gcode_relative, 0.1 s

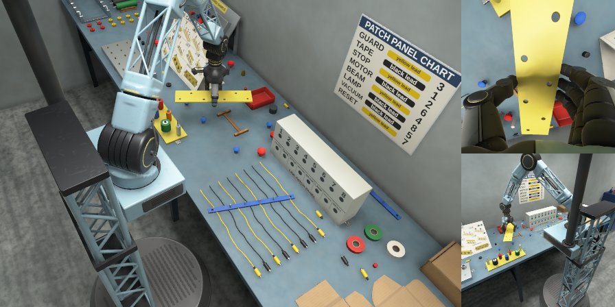R 596 355 159, 0 0 -100, 52 86 0, 75, tips 0 -51 176, 30 47 178, 0 47 178, -30 47 178. Base. Camera -128 -698 1228, 41 51 -76, 82 -57 6

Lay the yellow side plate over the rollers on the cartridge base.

G91 G1 X-7.7 Y8.5 Z6.3 A-0.2 B0.3 C7.3 S59.8
